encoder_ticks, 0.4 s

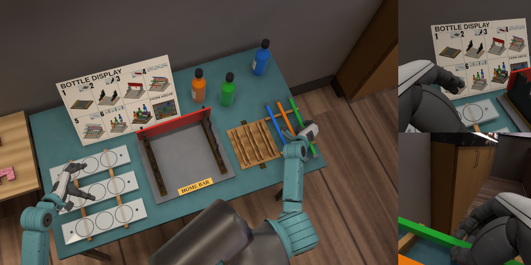R joints 8 12 28 85 -26 -44 88, 458 -589 30, 59 -15 -80, -3 -99 16, 7, tips 16 37 123, 22 60 123, 4 59 122. L joints 15 55 -3 116 75 -60 36, 474 264 241, 0 -64 -77, -100 1 0, 96, tips 15 12 123, 21 -106 124, 4 -106 125. Torso joints 314. Base. Camera 32 51 1493, 35 -15 -93, -37 -93 1
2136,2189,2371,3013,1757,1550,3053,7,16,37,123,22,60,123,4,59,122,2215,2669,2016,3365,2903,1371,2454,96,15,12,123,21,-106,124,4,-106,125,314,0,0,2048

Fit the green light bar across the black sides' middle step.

2133,2194,2366,3025,1762,1538,3053,0,16,47,119,22,55,122,5,54,119,2215,2669,2016,3365,2903,1370,2454,96,15,12,123,21,-106,124,4,-106,125,313,0,0,2048
